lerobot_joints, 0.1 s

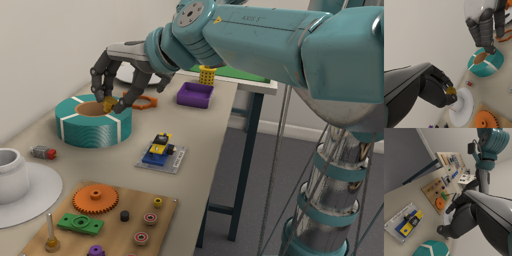R joints 50 28 -69 112 38 -63 -6, 429 -13 185, 33 -9 -94, 26 97 0, 22, tips 15 21 124, 15 73 125, 6 44 74. L joints 59 47 -80 109 20 -36 42, 519 120 198, 36 -10 -93, -70 62 -34, 18, tips 15 -30 124, 21 -63 125, 4 -63 125. Torso joints 417. Base. Camera 443 686 450, -10 -88 -46, -99 7 9
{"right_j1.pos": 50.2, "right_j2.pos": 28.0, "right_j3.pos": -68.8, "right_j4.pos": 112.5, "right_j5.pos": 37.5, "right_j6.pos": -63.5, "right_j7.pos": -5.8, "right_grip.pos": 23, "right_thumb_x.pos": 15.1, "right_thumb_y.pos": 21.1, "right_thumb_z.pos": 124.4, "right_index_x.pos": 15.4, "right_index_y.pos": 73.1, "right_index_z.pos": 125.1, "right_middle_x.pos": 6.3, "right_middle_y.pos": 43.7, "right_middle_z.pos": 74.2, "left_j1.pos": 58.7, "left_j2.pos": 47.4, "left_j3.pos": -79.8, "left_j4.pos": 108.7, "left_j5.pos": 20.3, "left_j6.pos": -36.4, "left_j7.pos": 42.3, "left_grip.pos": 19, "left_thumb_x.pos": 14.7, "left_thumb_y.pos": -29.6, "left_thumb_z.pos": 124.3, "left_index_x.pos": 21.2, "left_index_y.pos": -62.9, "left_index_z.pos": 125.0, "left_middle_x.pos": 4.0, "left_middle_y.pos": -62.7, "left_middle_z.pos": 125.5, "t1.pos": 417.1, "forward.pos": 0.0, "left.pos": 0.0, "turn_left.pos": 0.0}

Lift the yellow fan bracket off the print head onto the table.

{"right_j1.pos": 48.2, "right_j2.pos": 27.9, "right_j3.pos": -69.7, "right_j4.pos": 110.6, "right_j5.pos": 35.7, "right_j6.pos": -60.8, "right_j7.pos": -6.4, "right_grip.pos": 23, "right_thumb_x.pos": 15.3, "right_thumb_y.pos": 20.9, "right_thumb_z.pos": 124.4, "right_index_x.pos": 15.7, "right_index_y.pos": 73.0, "right_index_z.pos": 124.9, "right_middle_x.pos": 6.2, "right_middle_y.pos": 43.7, "right_middle_z.pos": 74.9, "left_j1.pos": 58.7, "left_j2.pos": 47.5, "left_j3.pos": -79.8, "left_j4.pos": 108.7, "left_j5.pos": 20.3, "left_j6.pos": -36.5, "left_j7.pos": 42.3, "left_grip.pos": 3, "left_thumb_x.pos": 16.4, "left_thumb_y.pos": -42.3, "left_thumb_z.pos": 120.6, "left_index_x.pos": 20.5, "left_index_y.pos": -54.7, "left_index_z.pos": 122.4, "left_middle_x.pos": 3.8, "left_middle_y.pos": -58.4, "left_middle_z.pos": 124.1, "t1.pos": 417.1, "forward.pos": -0.2, "left.pos": 0.0, "turn_left.pos": 0.0}
